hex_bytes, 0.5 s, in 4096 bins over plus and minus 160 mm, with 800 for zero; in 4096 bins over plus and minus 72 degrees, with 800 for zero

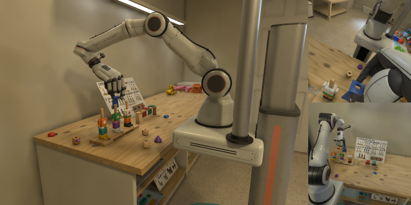R -203 199 1073, 12 97 22, 89 -1 -46, 17, tips 22 40 176, 22 93 178, 10 64 89, -15 61 80, -31 59 72. Base. Camera 415, 0 21 98, 100 0 0

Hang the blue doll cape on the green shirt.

6B082784F80C80B80EFD1800800800800800800800800800800800800800800800800800800
